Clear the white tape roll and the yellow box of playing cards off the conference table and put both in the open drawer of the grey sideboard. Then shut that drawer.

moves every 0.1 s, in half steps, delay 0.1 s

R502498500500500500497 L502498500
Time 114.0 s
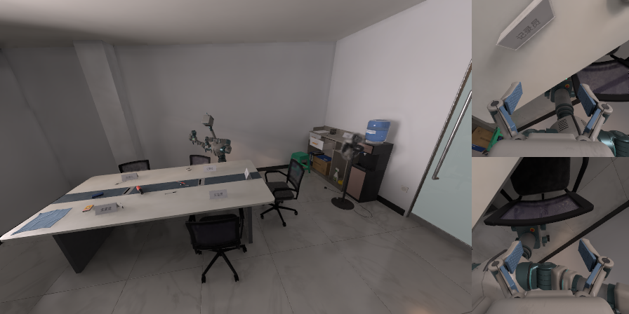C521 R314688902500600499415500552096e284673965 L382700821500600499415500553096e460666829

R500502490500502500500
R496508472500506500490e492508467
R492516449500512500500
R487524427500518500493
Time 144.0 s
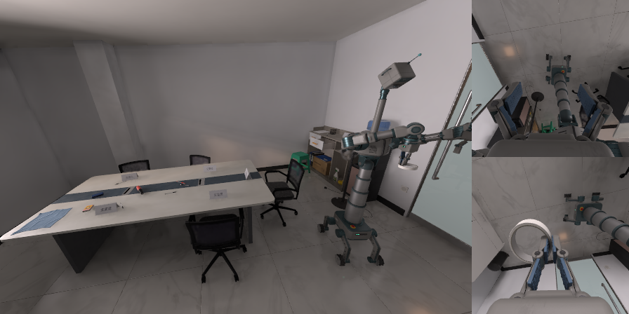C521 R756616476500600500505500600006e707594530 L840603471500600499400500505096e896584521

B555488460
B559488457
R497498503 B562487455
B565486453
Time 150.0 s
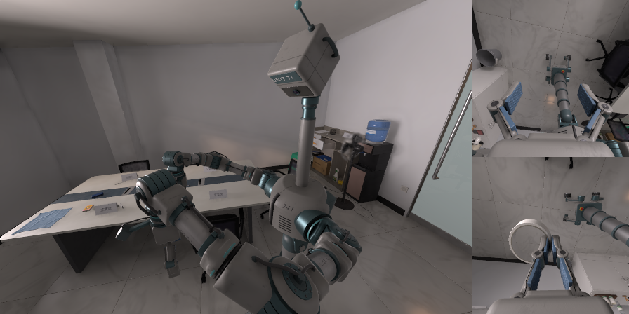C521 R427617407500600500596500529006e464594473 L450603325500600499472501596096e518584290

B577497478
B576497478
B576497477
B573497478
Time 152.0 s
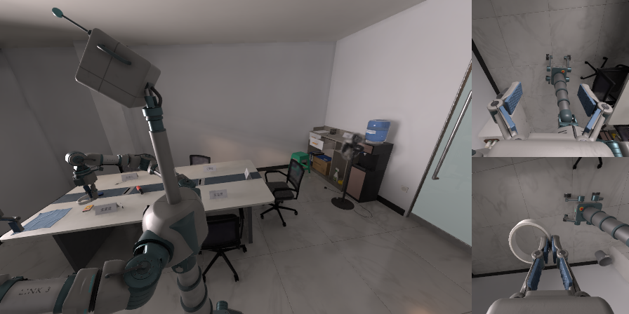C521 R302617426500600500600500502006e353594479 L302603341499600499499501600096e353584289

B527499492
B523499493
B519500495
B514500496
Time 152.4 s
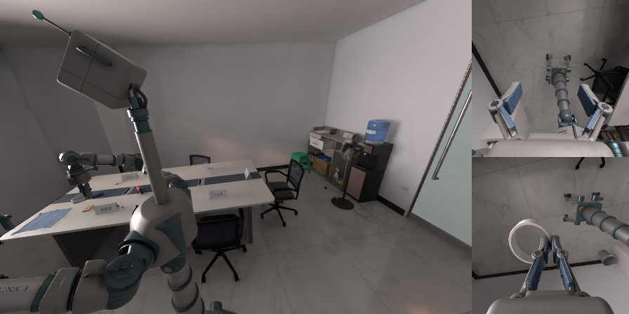C521 R294617429500600500600500500006e346594481 L292603344499600499501501600096e343584291

B510500497
B506500498
hold
hold
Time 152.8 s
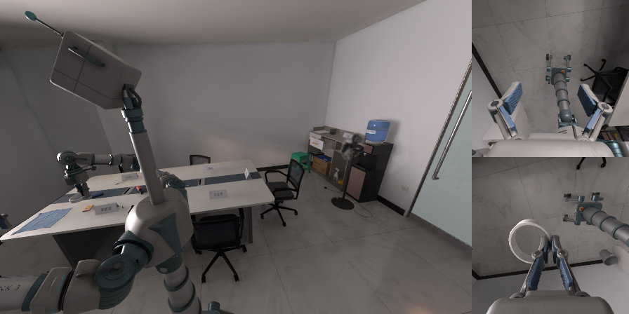C521 R290617430500600500600500499006e342594482 L288603345499600499502501600096e338584291

hold
B502500499
B505501496
B509503492
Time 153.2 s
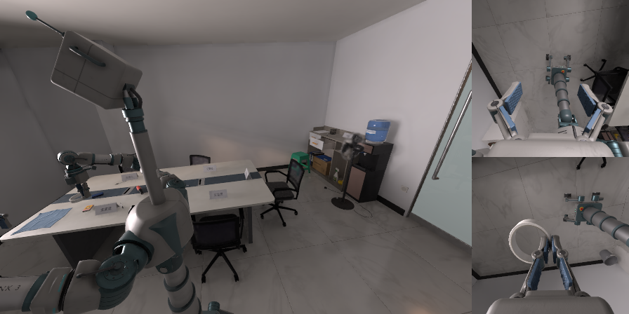C521 R291616430500600500600500499006e342594482 L288603345499600499502501600096e337584292

B514505488
B519506484
B523506481
B527507477
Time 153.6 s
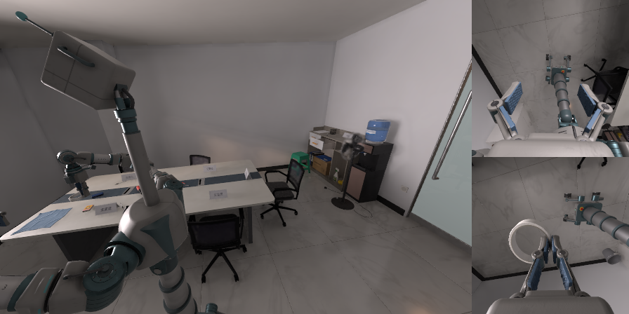C521 R286617433500600500600500495006e340594482 L280603349499600499506501600096e329584293

B532509473
B536510470
B539510466
B543511463
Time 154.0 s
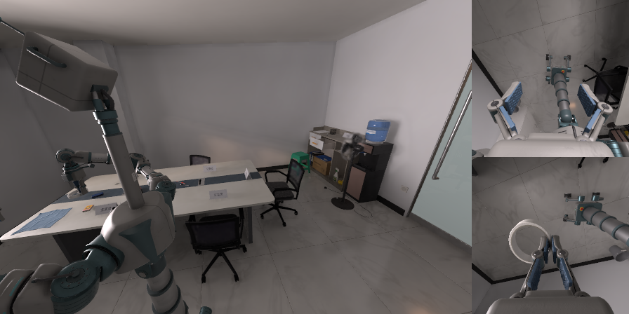C521 R275617441500600500599500485006e334594486 L261603358499600500516501599096e302584298

B547513460
B551513457
B554514454
B557514452
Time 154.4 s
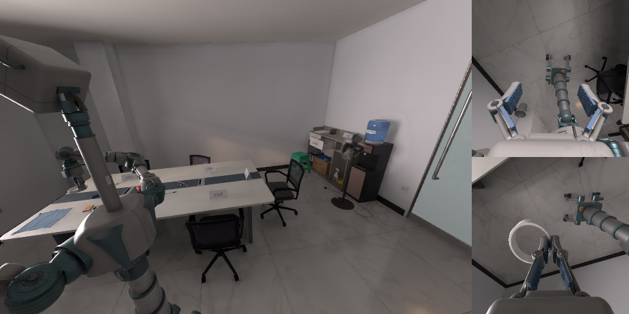C521 R263617454500600500596500473006e326594490 L238603372499600500528501596096e272584308

B561515449
B563516447
B565516445
B568516443
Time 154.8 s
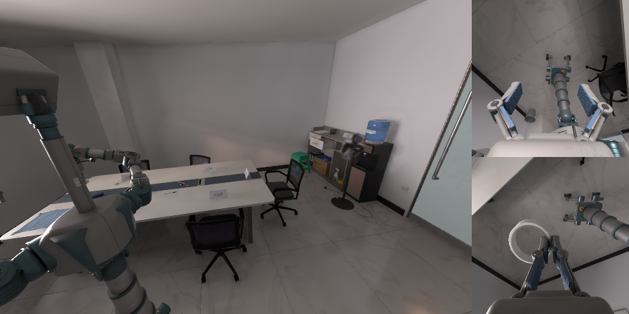C521 R251617469500600500592500460006e320594495 L215603391499600500541501591096e245584321

B569517442
B570518441
B572517439
B573517438
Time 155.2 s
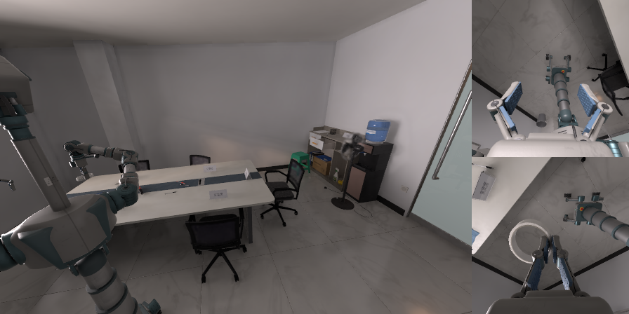C521 R237616493500600500582500442006e310594507 L187603424499600500558500581096e198584353

B573518438
B574518437
B575518437
B574518438
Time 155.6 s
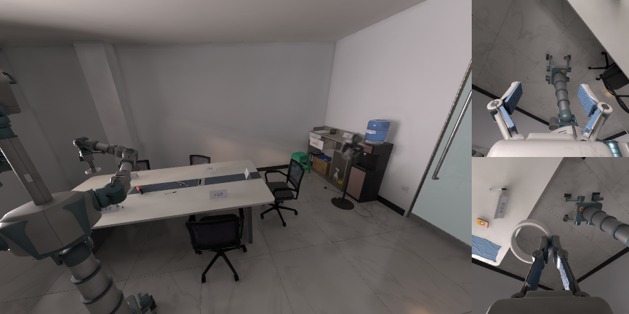C521 R231617515500600500571500430006e305594515 L170603455499600500571500571096e173584379

B574518438
B573517439
B572517439
B570517440
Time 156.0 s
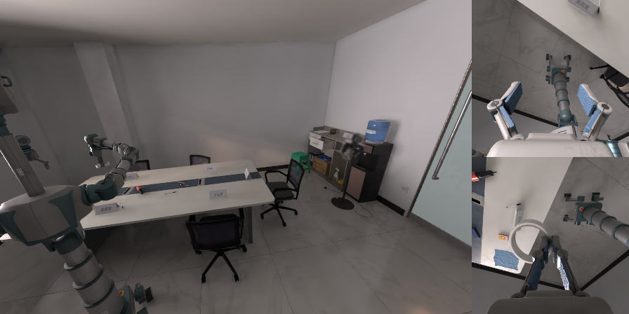C521 R227617541500600500557500418006e300594527 L156603493499600500583500556096e145584418

B569517442
B567516444
B565516445
B562515447
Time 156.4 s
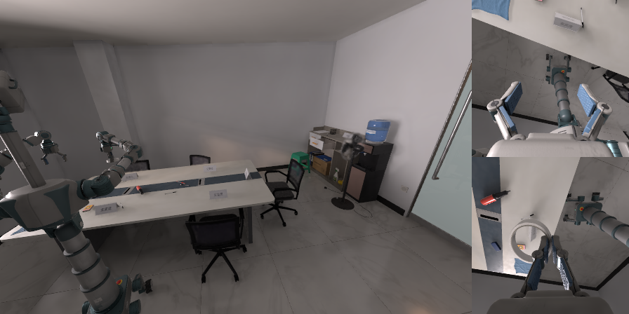C521 R228617565500600500542500409006e298594539 L150603531499600500591500541096e126584459

B560515449
B558515452
B554514455
B551513457
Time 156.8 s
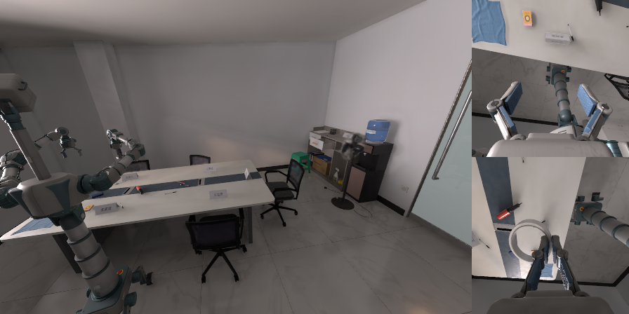C521 R233617588500600500526500404006e298594553 L151603567499600500597501526096e114584505

B547512460
B543511463
B539510466
B536510469
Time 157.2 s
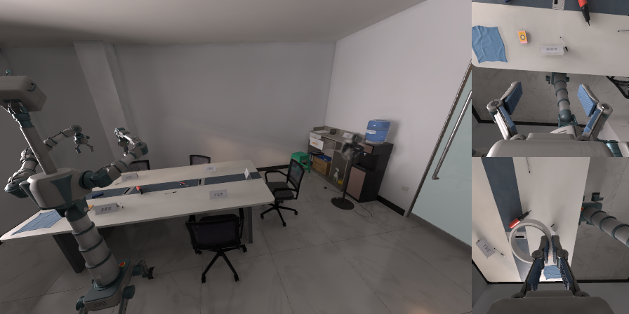C521 R238617602500600500517500401006e299594559 L154603589499600500599500516096e111584528

B532509473
B527508477
B523506480
B519505484
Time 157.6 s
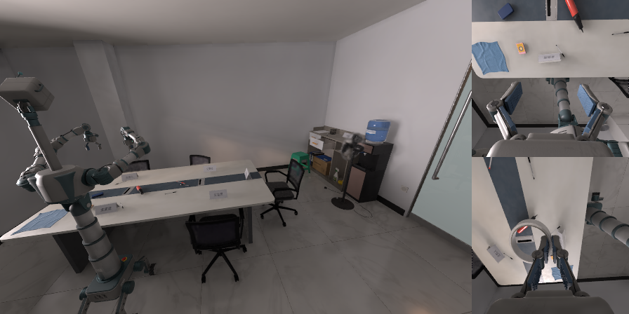C521 R243617612500600500508500400006e300594565 L158603607499600500600501507096e110584552

B515504488
B509503492
B505502495
hold
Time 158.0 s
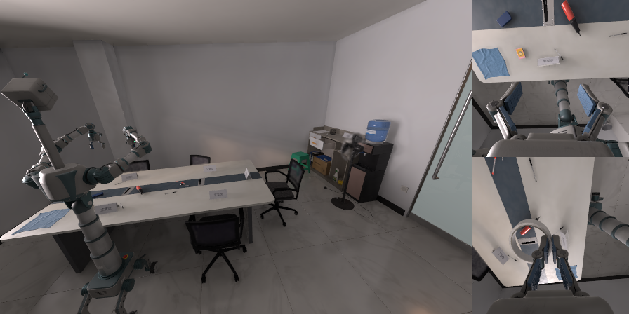C521 R245617616500600500505500400006e300594567 L160603613499600500600501505096e110584560

hold
hold
hold
hold
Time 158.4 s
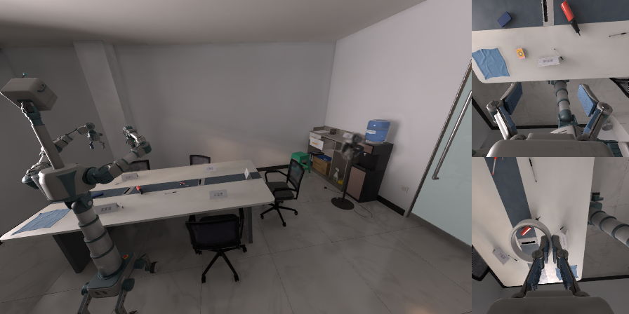C521 R245616615500600500505500400006e300594567 L160603612499600501600501505096e110584560

L491516494e489502495
L480536489500498500500e470502487
L467556484500496500500e456502477
L459572482500494500500e449502471
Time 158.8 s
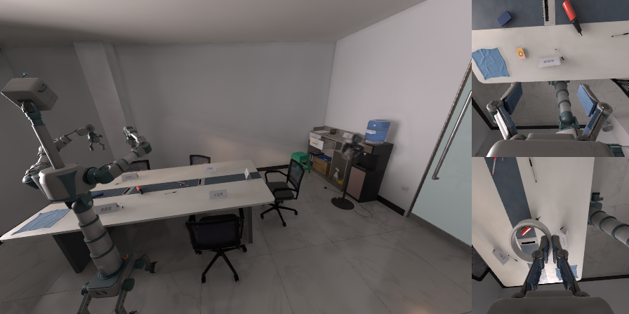C521 R246617615500600500505500400006e300594567 L158609611499600501600501505096e107584558

L455584481500494498500e445518474
L453588480500494498497e443538480
L451592480e447548483
L451590480498496500497e453548482
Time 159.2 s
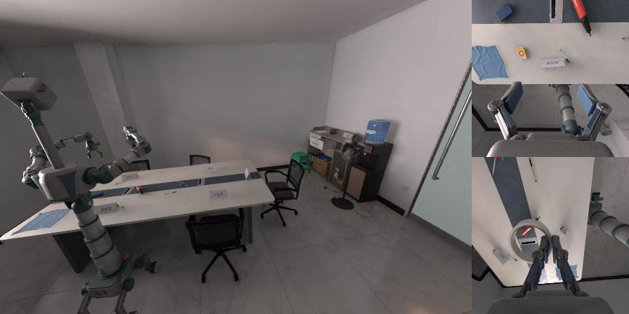C521 R245617615500600500505500400006e300594567 L147630607499600501600501510093e091590550

L454592478498494500500e455548481
L454592478500494500500e458548479
L454590478500494500500e461544476
L454590478500494500500
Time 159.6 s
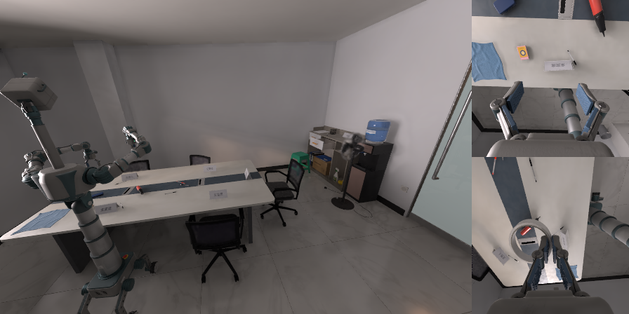C521 R245617615500600500505500400006e300594567 L137650603499600500599501514092e082600545

L453590480500494500500
L455590481500494500497
L456592479500494500500
L456592479500496500497e477536476
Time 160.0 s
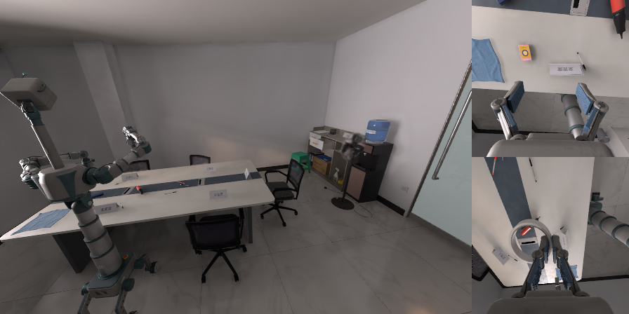C521 R245617615500600500505500400006e300594567 L127671600500600500598500519089e074610539

L454590478500496500500
L453590480500494500500
L455590481500494500500
L456590479502494500500
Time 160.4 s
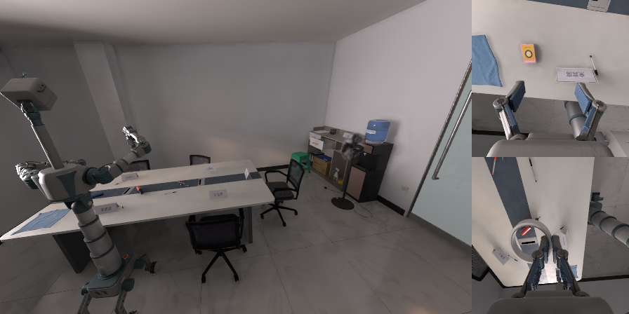C521 R245617615500600500505500400006e300594567 L117691596500600499598500522088e070618533

L458592479502494500500
L459592482502494500500e496526493
L463594483500494500500
L465592485500494500500
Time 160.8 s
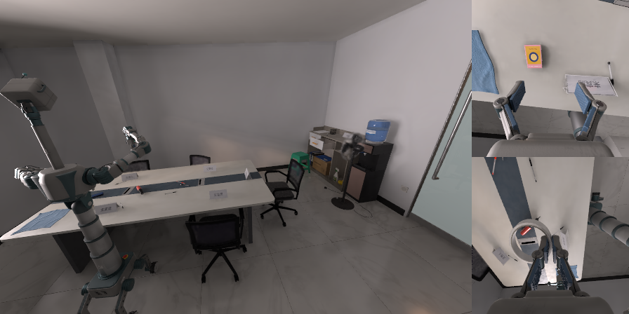C521 R245617615500600500505500400006e300594567 L109710593500600500597500526088e069623530

L469596484
L473596485502496500500
L476594488502496500500
L480590491e519538521
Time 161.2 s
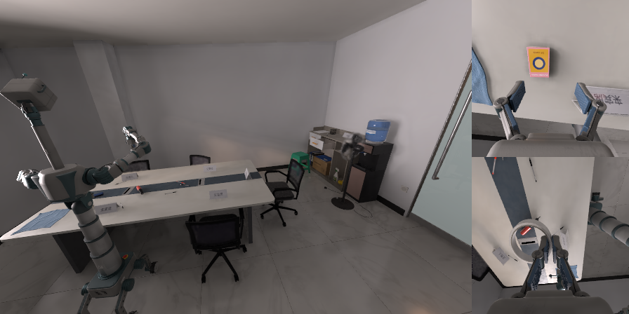C521 R245617615500600500505500400006e300594567 L101734590500600499595500530088e070633532

L485578492
L491564494
L495548495
L497532497
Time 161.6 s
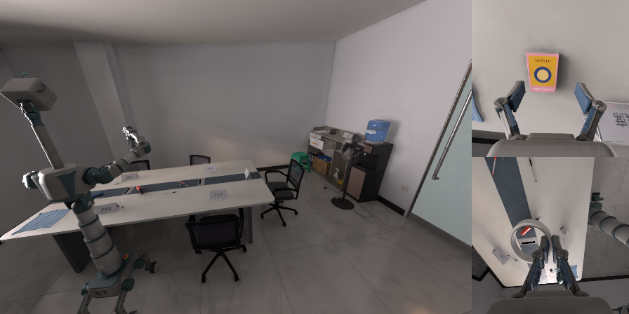C521 R245617615500600500505500400006e300594567 L099750589501600499595500530088e074640535

hold
L502500499
L502496499
hold
hold
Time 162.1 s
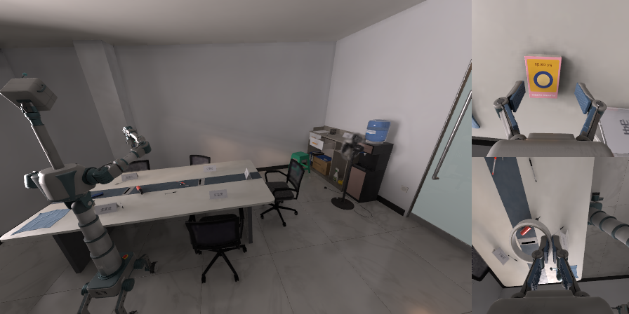C521 R245617615500600500505500400006e300594567 L098752589501600500595500530088e074642535

hold
L502494499
L505492497
hold
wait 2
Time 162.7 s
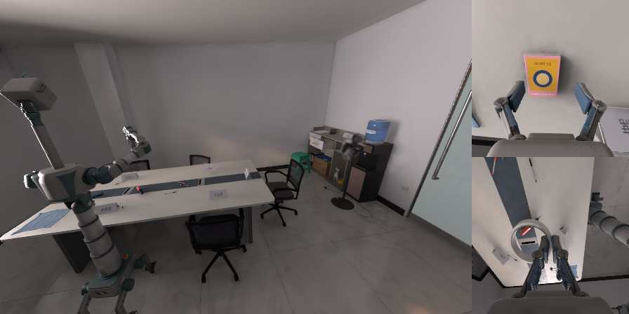C521 R245617615500600500505500400006e300594567 L099751589501600500595500530088e074641535

L500498500
L500500500
L498504501
L498506501
L498506501
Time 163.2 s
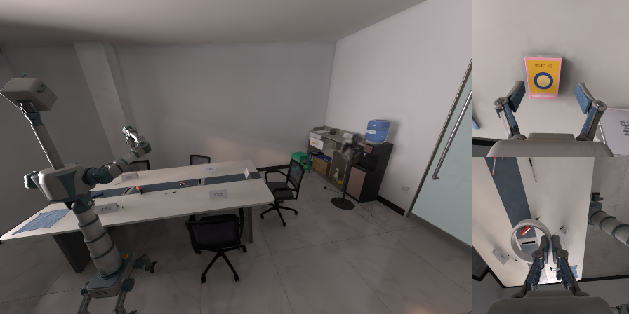C521 R245617615500600500505500400006e300594567 L098752590501600500595500530088e074642535

L498506501501498502500
L497506503
L496506501
L498506501500500500500
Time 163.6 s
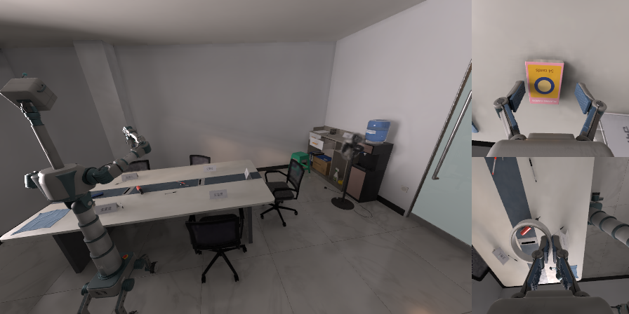C521 R245617615500600500505500400006e300594567 L097755590500600500595500531088e076643536

L498506501
L500506500
L502508499
L502508499
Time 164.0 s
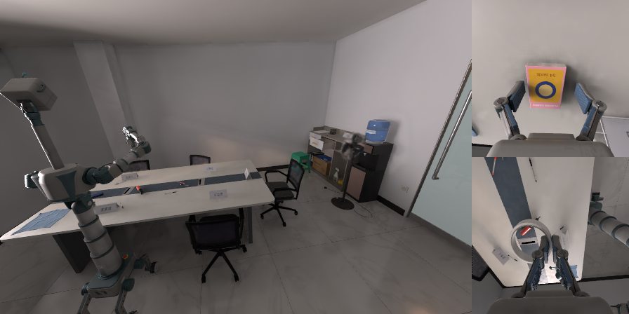C521 R245617615500600500505500400006e300594567 L097757591500600500595500531088e076645537

L500506498
L500506498
L502506499
L502506499
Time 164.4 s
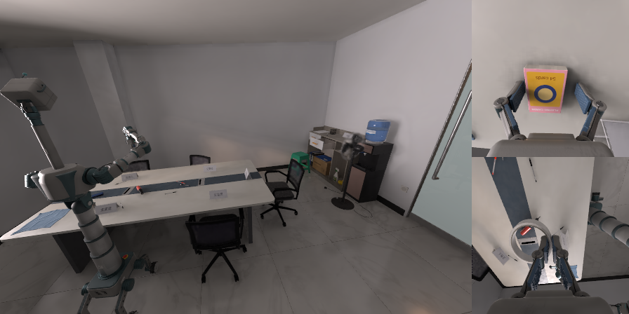C521 R245617615500600500505500400006e300594567 L096759591500600500595500531088e077647538

L502496499500500500497
L500494498
hold
hold
